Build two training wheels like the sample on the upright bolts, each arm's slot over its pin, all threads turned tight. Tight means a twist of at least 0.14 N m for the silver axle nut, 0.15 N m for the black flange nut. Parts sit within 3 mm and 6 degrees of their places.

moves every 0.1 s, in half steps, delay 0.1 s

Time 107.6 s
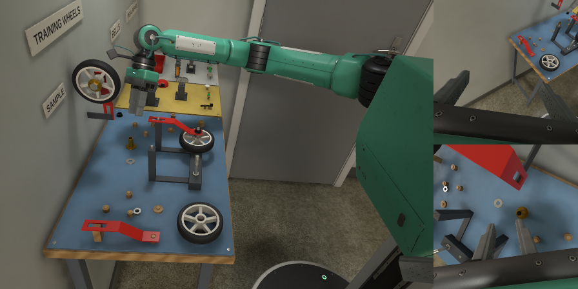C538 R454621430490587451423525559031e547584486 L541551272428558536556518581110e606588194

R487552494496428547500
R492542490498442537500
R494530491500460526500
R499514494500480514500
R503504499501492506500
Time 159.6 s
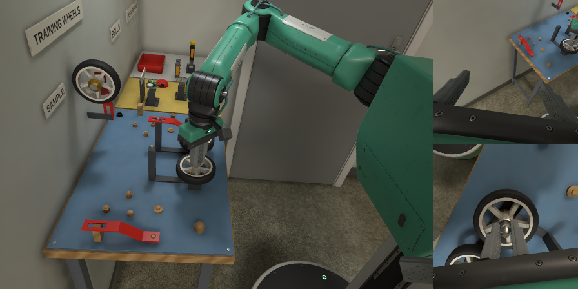C538 R504629396500600500417500445016e539552480 L541551272428558537556518581110e606588194

R500500500497620501500e500498500
R502498501498620499500
R503498499498620499500
R503498499498622499500
R503498499498620499500e498496496
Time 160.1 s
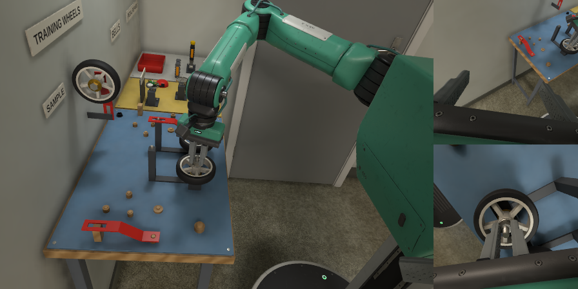C538 R504629396500600500412500548016e539552480 L541551272428558537556518581110e606588194

R503498499498620499500
R503498499498620499500
R503498499498620499500e498498496
R504498498497620501500
R504498498497620501500
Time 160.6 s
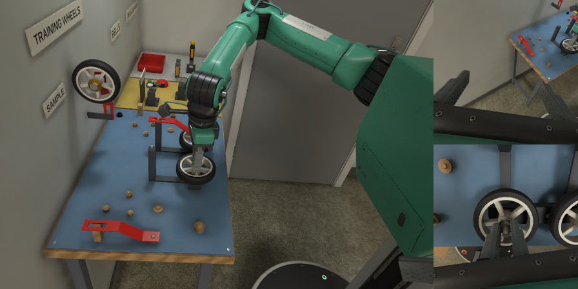C538 R504629396500600501501499600016e539550479 L541551272428558536556518581110e606588194

R504498498497620501500e500498500
R504498498497620498500
R504498498496620500500
R504498498497622501500e498500496
R502498497498616499500
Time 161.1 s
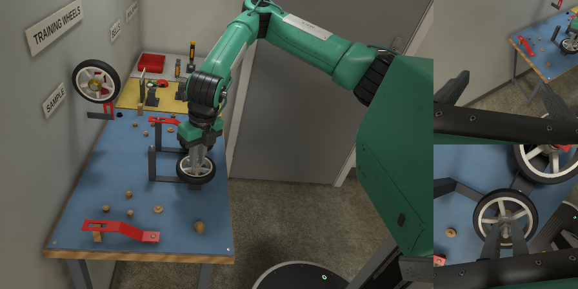C538 R504629396499600500588500548018e539550479 L541551272428558536556518581110e606587194

R501498498498576499500
hold
R502500504500506500500
hold
R502500504500502500510
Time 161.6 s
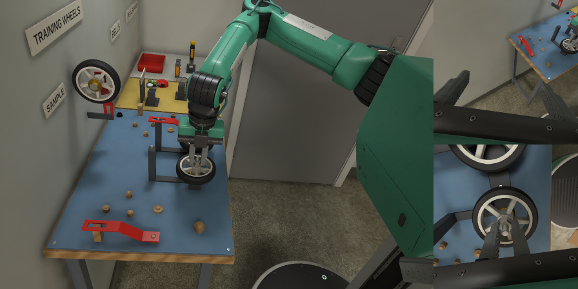C538 R504629395500600500600500505018e539550479 L541551271428558537556518581110e606588194

R502500504500500500507
hold
hold
hold
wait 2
R502498501
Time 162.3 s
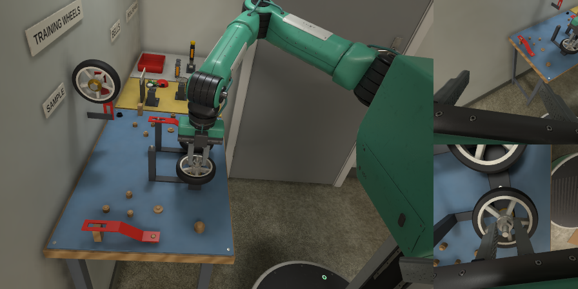C538 R504629396500600500600500506025e539550479 L541551272428558537556518581110e606588194

hold
hold
hold
R502480501
R499460497501496503510
R490450475500478507500
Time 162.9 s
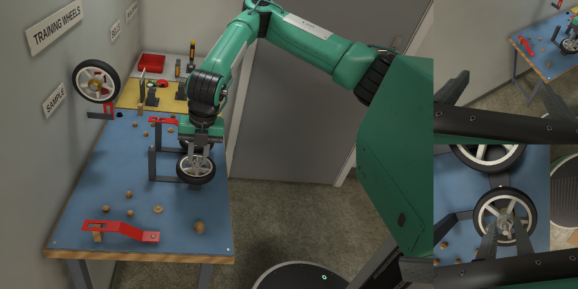C538 R504625395499600500600501507033e540549479 L541551272428558537556518581110e606588194

R478458448501454513500e474474460
R463486424504432519500e457480437
R453512409508418524500
R452530403513414525500
R453534402516412527500
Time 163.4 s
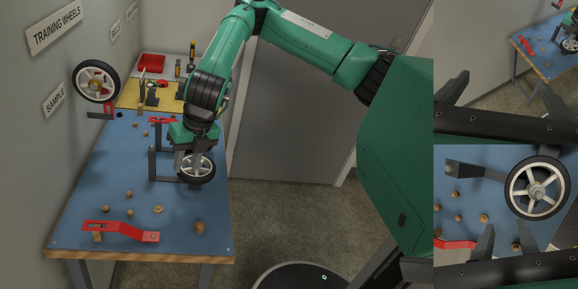C538 R494624376483599500577513562035e529546463 L541551271428558536556518581110e606587194

R452532403521414527500e452508401
R454532405522416528500e458504398
R455530410524422525500e467502403
R460528420524430522500e474504410
R470518439522446518500
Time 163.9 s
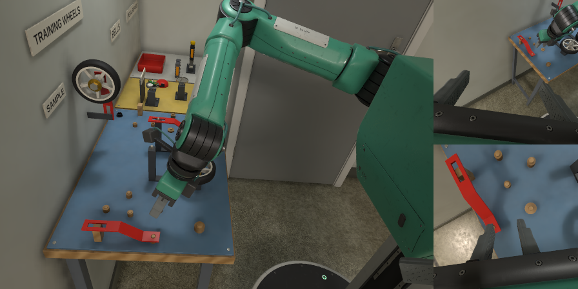C538 R482632351462593499514506599035e519546438 L541552271428558536556518581110e606587194

R481512459515464514500
R491506480507480507500
hold
hold
hold
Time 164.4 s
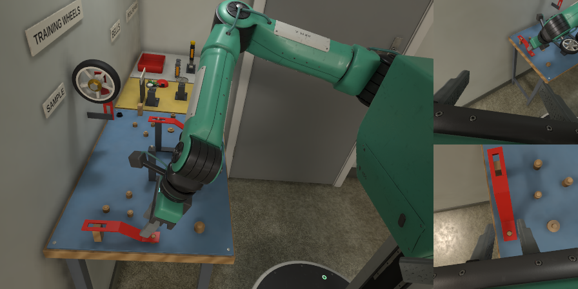C538 R480634345457590499496500600035e518547432 L541551272428558537556518581110e606587194

R502516501
R501534503499500502500
R501546506
R501546506
R502538504
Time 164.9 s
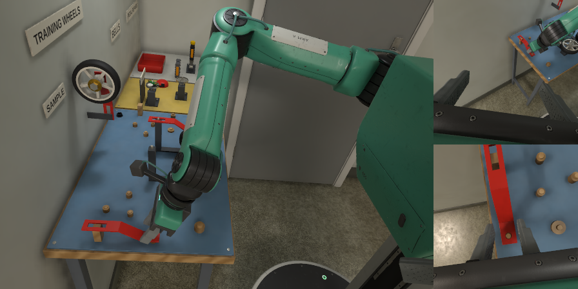C538 R480642346457590498496500600035e517552431 L541551271428558537556518581110e606587194

R501522503
R502510501
hold
R502498501
R502496501500500500465
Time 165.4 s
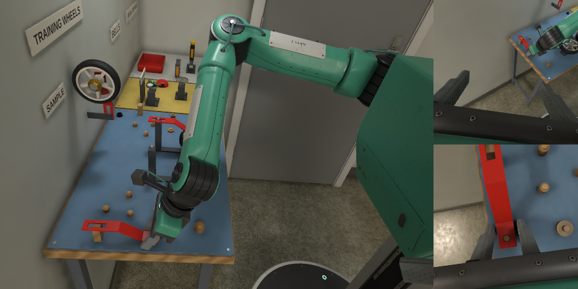C538 R480646346456590498496500600035e516555430 L541551271428558537556518581110e606587194

hold
hold
hold
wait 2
R502480504
R503462507e505472508
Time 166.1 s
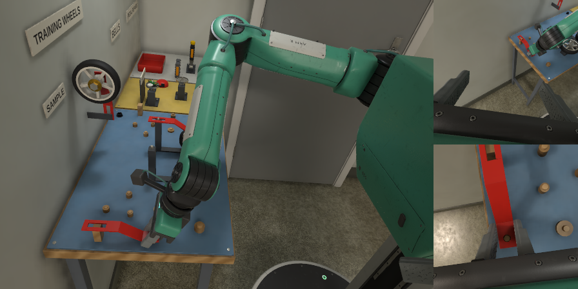C538 R480645346457590498496500600025e517554431 L541551271428558537556518581110e606587194

R508442524
R517434548
R526438575
R529454592e531464589
R531464600e538470593
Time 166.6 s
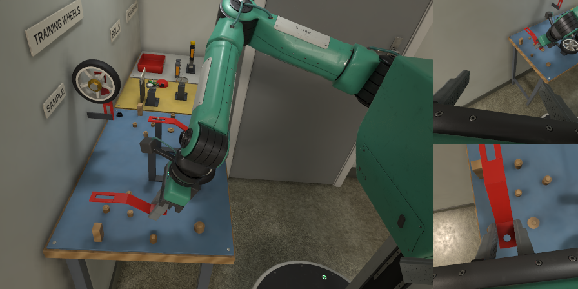C538 R484631360456590498496500600025e522543446 L541551272428558537556518581110e606587194

R532468603e545476597
R532470603502500501500e551484596
R531468600e555486592
R531474593e559486587
R527480581e554492575
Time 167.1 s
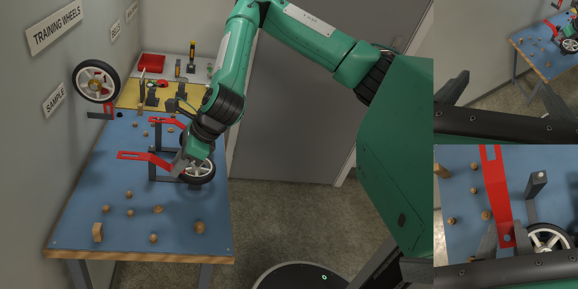C538 R491623385456590498495500600025e536538471 L541551272428558537556518581110e606588194

R521486561e543498556
R515492543498502499500e531502536
R507496523
R504498509500500500500
hold
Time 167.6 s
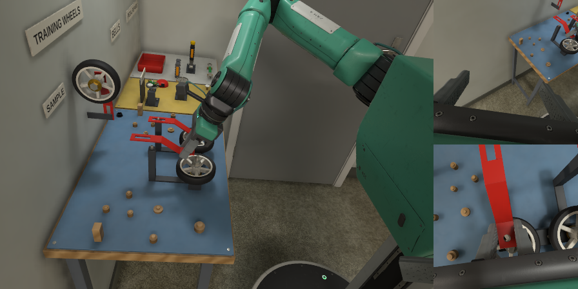C538 R494621395457590498496500600025e543538480 L541551272428558537556518581110e606587194

hold
R516500501501500503500
R528502504500502504500
R530506505500502504500
R524508503
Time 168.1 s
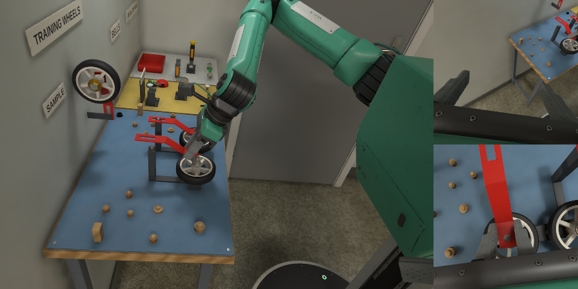C538 R498622396455589498497500600025e544539481 L541551272428558537556518581110e606588194

R513512501501500503500
R506514502
R502516501
R501518503
R501520503
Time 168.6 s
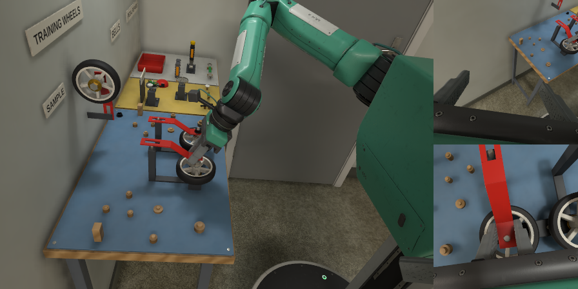C538 R500626396454589499497500600025e543542481 L541551272428558537556518581110e606587194

R501516503e494502494
Re496500495
R502502501
hold
hold
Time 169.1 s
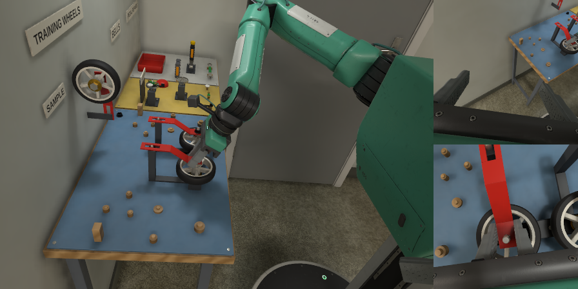C538 R500629396454589499497500600025e542543481 L541551271428558537556518581110e606588194

R502500501500502500510
hold
R500500500500500500500
R502498501
hold
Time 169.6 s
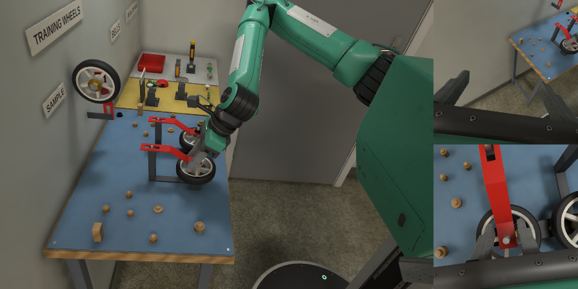C538 R500629396454589499497500600035e542543481 L541551272428558537556518581110e606588194

hold
hold
R502482501
R498462503500500500497
R484444518499500502500
R466436538e538472529
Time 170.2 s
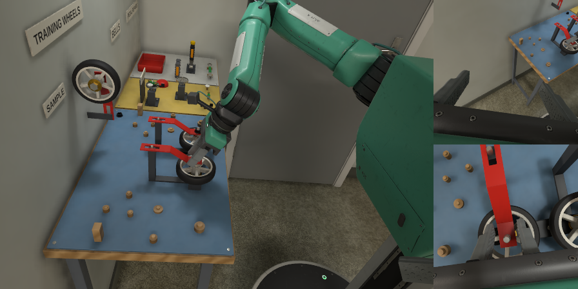C538 R499624396454589499497500600032e545540483 L541551272428558537556518581110e606588194

R447446557500498504500e544480535
R433460569e541494536
R424474575500498504500e535508534
R423478577500498504500e530510528
R423484577500498504500e524510522
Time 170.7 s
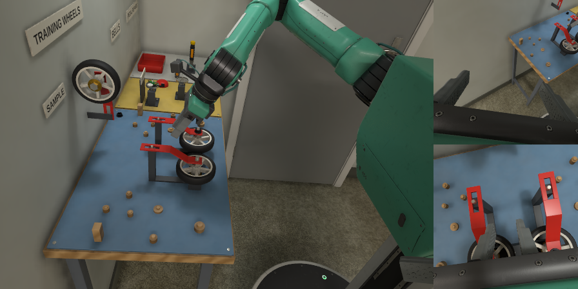C538 R483613412452588498496500600032e555538492 L541551272428558537556518581110e606588194

R423488577500498504500e516510515
R423498577498498506500e510514511
R425508578
R429520578500498504500
R432530578500498504500
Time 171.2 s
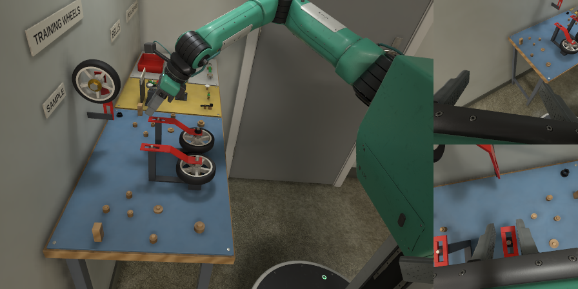C538 R462613432449586496494501600032e558542495 L541551272428558537556518581110e606588194

R435538577500498504500
R437540576500496504500e483526494
R438542575501496503500e479524489
R438544575501496503500e472530485
R441544574501496503500e475530484
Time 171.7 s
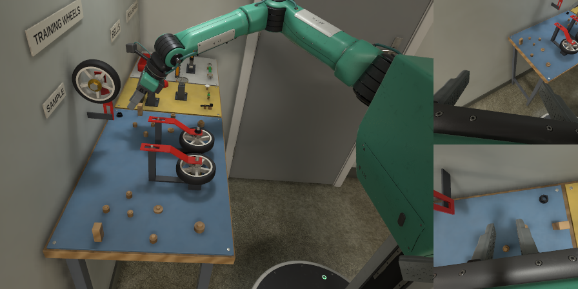C538 R445624452448585494490501600032e554550493 L541551272428558536556518581110e606588194

R444540569501496503500
R453536560502498504500
R462530549501498503500
R471522538501498503500
R477516528
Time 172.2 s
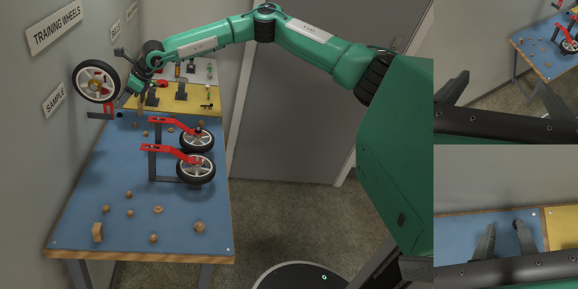C538 R432634467447584493487500599032e548558489 L541551272428558536556518581110e606587194

R489506514
R498500503
hold
hold
hold
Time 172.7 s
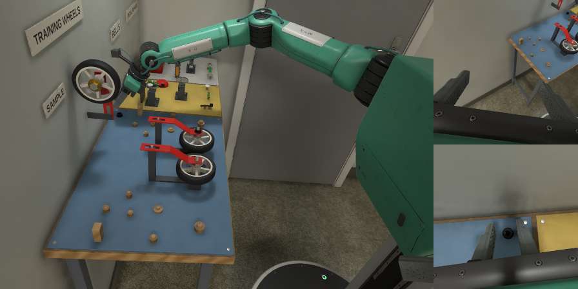C538 R429636470446584493487500599032e547559488 L541551272428558536556518581110e606588194

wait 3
R504510498500498500493
R507524497500496500500
R507536500500496500500
R504536500
R503530499
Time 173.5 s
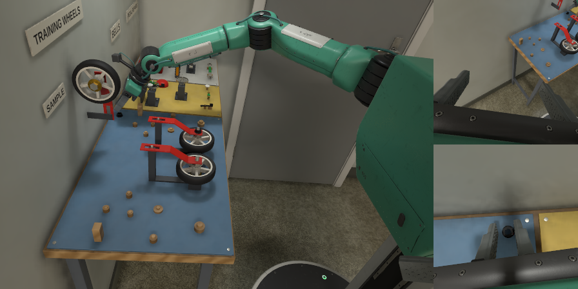C538 R430642470446584492485500599025e546563488 L541551272428558536556518581110e606588194

R503518499
hold
R503500499
hold
R503498499500498500475
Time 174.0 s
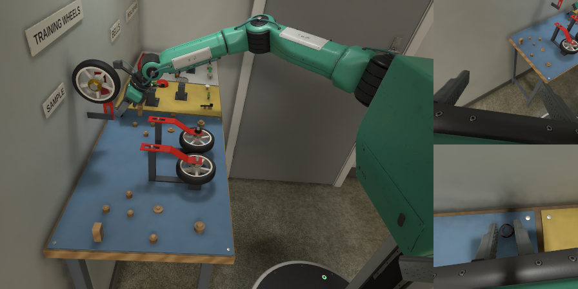C538 R430646470446584492485500599025e546564488 L541551272428558536556518581110e606588194

hold
hold
hold
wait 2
R504480498
R509460494
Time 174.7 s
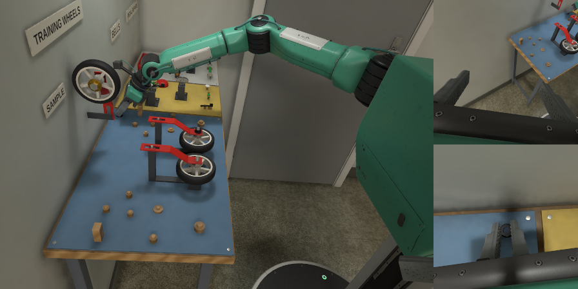C538 R430645470446584491484500599016e546564488 L541551272428558536556518581110e606588194

R526440478499502502500
R543432461
R560430446e539446527
R568438437498500499500
R573444433
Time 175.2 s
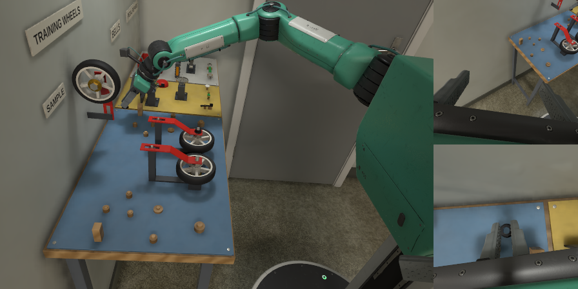C538 R441628459445583491485500599016e555552495 L541551272428558537556518581110e606588194

R575448429498500499500
R577448431497500501500
R577450431
R578454429498502499500
R578458426e517480506
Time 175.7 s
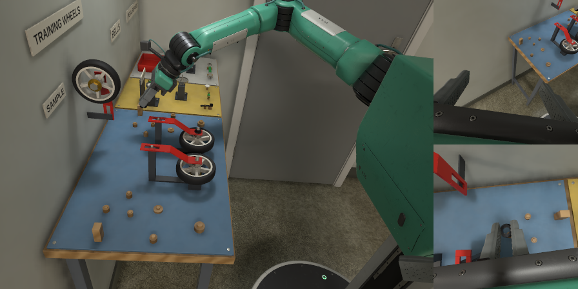C538 R461615442445583491486502599016e565547500 L541551272428558537556518581110e606588194

R579470424e511480502
R583482422
R583496422
R581506421501498498500
R581512421
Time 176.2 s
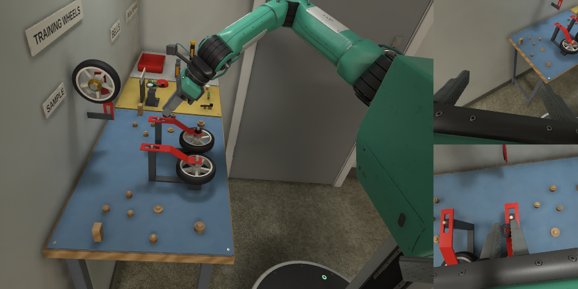C538 R482611422445583491486501599016e566544500 L541551272428558536556518581110e606587194

R580516423501498498500e467492477
R578516426501498498500e462486471
R574516428e457488468
R565516439501498498500e457494468
R554512449e459496467
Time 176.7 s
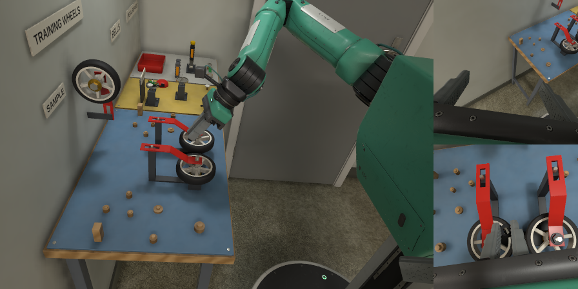C538 R501616403445583491485500599016e556542493 L541551272428558537556518581110e606587194

R542508460
R533506471
R520504484
hold
hold
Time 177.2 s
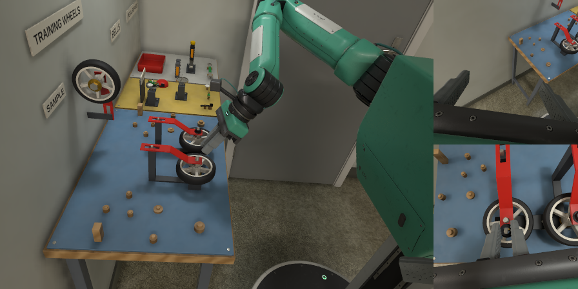C538 R508617396446584491484501599016e551542489 L541551272428558537556518581110e606587194

R501498503
hold
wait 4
R488502500
R476504497
R474508496
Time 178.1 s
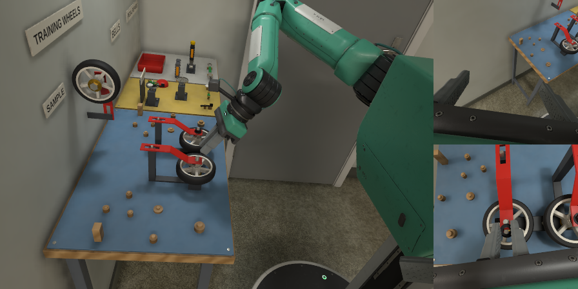C538 R505618396446584491484501599016e550542488 L541551272428558537556518581110e606588194

R482510498502500501500
R494514501
R502516501e493502496
R502516501
R502514501
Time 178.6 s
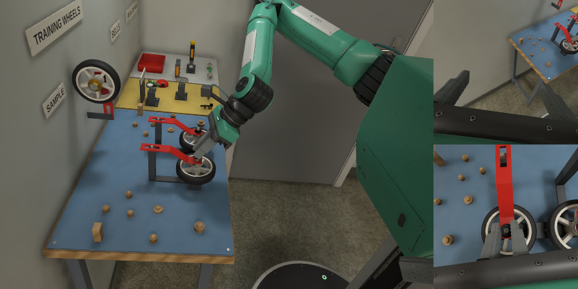C538 R503622396446583492484500599016e548543487 L541551272428558536556518581110e606587194

R502510501
hold
hold
R501502503500500500511
hold
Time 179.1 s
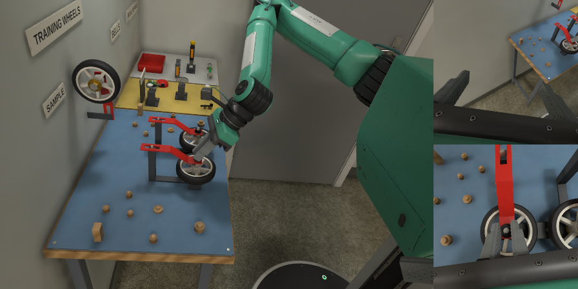C538 R503623395446583492484500599022e547544487 L541551271428558537556518581110e606587194

hold
hold
R503498499512480496500
R503496499536444492500e495462485
R504496500551416490500e493446474
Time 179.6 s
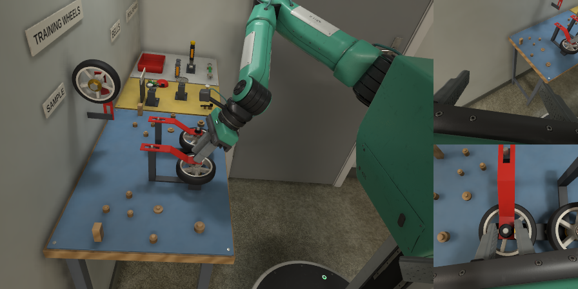C538 R503623396450586492467490594027e547541485 L541551272428558536556518581110e606587194

R504496500554406489500
R504498500550404489500e495474485
R503500502548402488500e494494491
R503502502544400487500e493504493
R502500501539396487500
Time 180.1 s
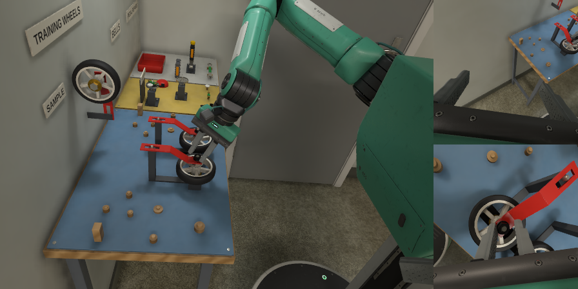C538 R503623396465594495409467524027e546535481 L541551272428558536556518581110e606587194

R504500500537396486500
R503500502535396486500e488482478
R502500501530394486500
R502500501526392486500e489490484
R503500502521392485500
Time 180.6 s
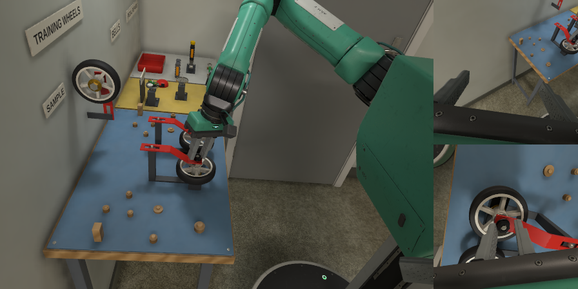C538 R504624396483598497428485432027e543531477 L541551272428558537556518581110e606588194

R503500502517392485500
R504502500515392484500e486508489
R503500502511390483500
R503500502507414485500e488508490
R502500501503456492500
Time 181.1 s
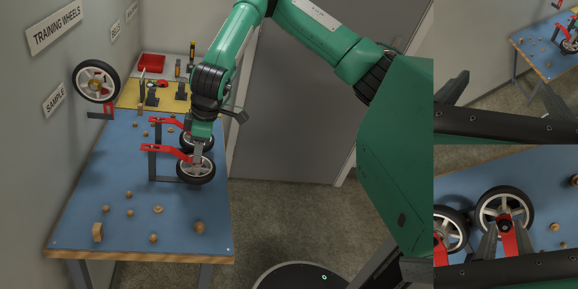C538 R504624396499600500510500400027e541533475 L541551271428558537556518581110e606588194

R502498501501486498473
hold
hold
hold
R503498499499526502500
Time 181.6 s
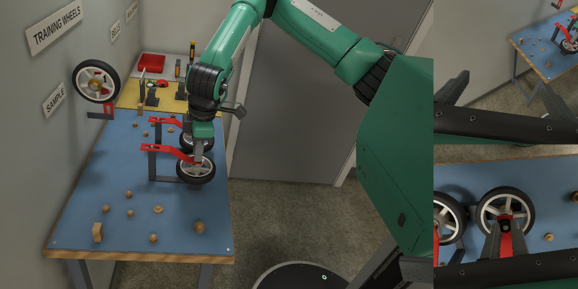C538 R504624396500600500516500401016e540533475 L541551272428558537556518581110e606588194

R503498499499572502500
R503498499498606499500e500486493
R503498499498618499500
R501498498497620501500
R501498498497620501500e499508502
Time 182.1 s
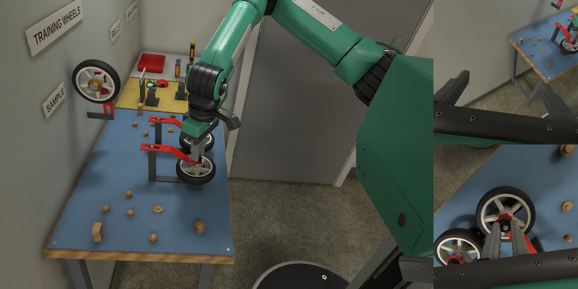C538 R504624396500600501436500423016e540531473 L541551272428558537556518581110e606588194

R501498498497620501500
R501498498497620501500
R501498498497620501500
R499498497497620501500
R499498497497620501500e498510503
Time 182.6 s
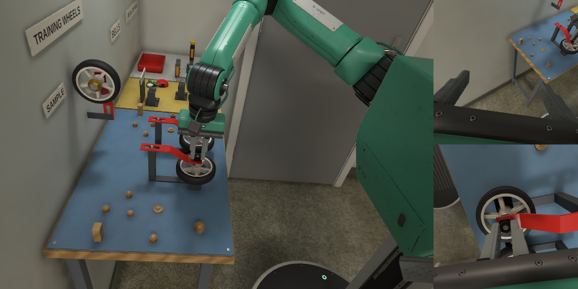C538 R504624396500600501402500519016e540530473 L541551272428558536556518581110e606587194

R499498497497620501500
R499498497497620501500
R499498497497620501500
R499498497497620501500
R498498499497620501500e498510503
